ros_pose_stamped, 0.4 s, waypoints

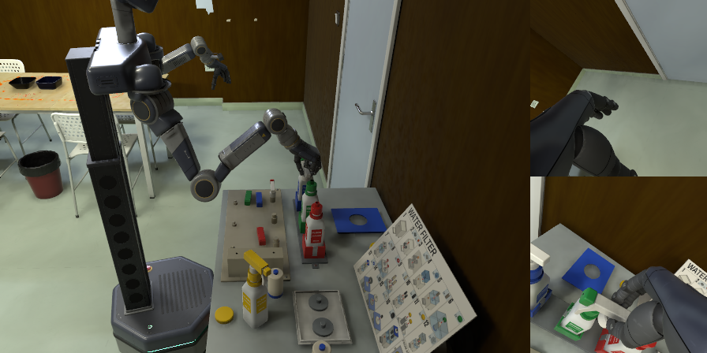R 557 -320 264, 1 8 -100, 97 -22 -1, 9, tips 15 34 124, 24 57 125, 7 61 126, -10 42 56, -22 42 51. L 412 500 313, 0 0 -100, -79 -62 0, 96, tips 15 12 123, 21 -106 124, 4 -106 125, -13 -107 122, -28 -104 102. Base. Camera 104 -1419 986, 23 82 -53, 96 -27 0
right_pose: {position: {x: 0.5566, y: -0.3204, z: 0.2641}, orientation: {x: -0.782, y: -0.623, z: -0.027, w: 0.028}}
right_gripper: {position: 0.0095}
right_thumb: {thumb_x: 0.0151, thumb_y: 0.0344, thumb_z: 0.1241}
right_index: {index_x: 0.0238, index_y: 0.0572, index_z: 0.1249}
right_middle: {middle_x: 0.0065, middle_y: 0.0606, middle_z: 0.1256}
right_ring: {ring_x: -0.0097, ring_y: 0.0421, ring_z: 0.0560}
right_little: {little_x: -0.0219, little_y: 0.0415, little_z: 0.0510}
left_pose: {position: {x: 0.4122, y: 0.4996, z: 0.3130}, orientation: {x: 0.899, y: -0.437, z: -0.001, w: 0.000}}
left_gripper: {position: 0.0960}
left_thumb: {thumb_x: 0.0151, thumb_y: 0.0121, thumb_z: 0.1231}
left_index: {index_x: 0.0211, index_y: -0.1057, index_z: 0.1242}
left_middle: {middle_x: 0.0040, middle_y: -0.1062, middle_z: 0.1253}
left_ring: {ring_x: -0.0125, ring_y: -0.1069, ring_z: 0.1215}
left_little: {little_x: -0.0281, little_y: -0.1044, little_z: 0.1022}
base: {forward: 0.0000, left: 0.0000, turn_left: 0.000}

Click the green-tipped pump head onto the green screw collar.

right_pose: {position: {x: 0.5865, y: -0.3058, z: 0.2523}, orientation: {x: -0.781, y: -0.623, z: -0.036, w: 0.029}}
right_gripper: {position: 0.0000}
right_thumb: {thumb_x: 0.0170, thumb_y: 0.0502, thumb_z: 0.1190}
right_index: {index_x: 0.0221, index_y: 0.0509, index_z: 0.1232}
right_middle: {middle_x: 0.0057, middle_y: 0.0518, middle_z: 0.1219}
right_ring: {ring_x: -0.0098, ring_y: 0.0418, ring_z: 0.0559}
right_little: {little_x: -0.0215, little_y: 0.0414, little_z: 0.0513}
left_pose: {position: {x: 0.4120, y: 0.4998, z: 0.3130}, orientation: {x: 0.899, y: -0.437, z: -0.001, w: 0.000}}
base: {forward: 0.0000, left: -0.0001, turn_left: 0.000}
